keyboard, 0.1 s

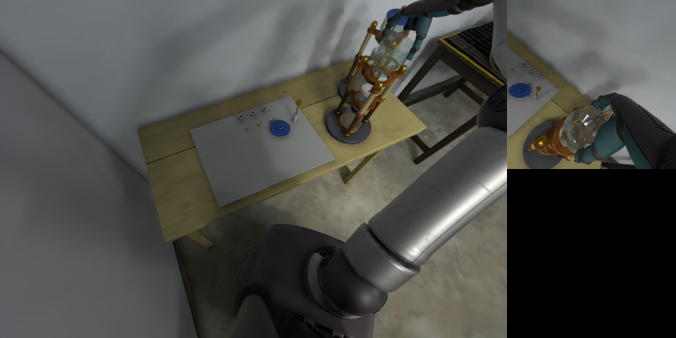R 415 380 590, 0 100 0, -49 0 87, 82, tips 15 -2 125, 24 95 126, 6 95 125, -10 42 56, -22 42 51. Camera 749, 0 89 45, 100 0 0

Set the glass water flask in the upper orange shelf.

> f2 x15
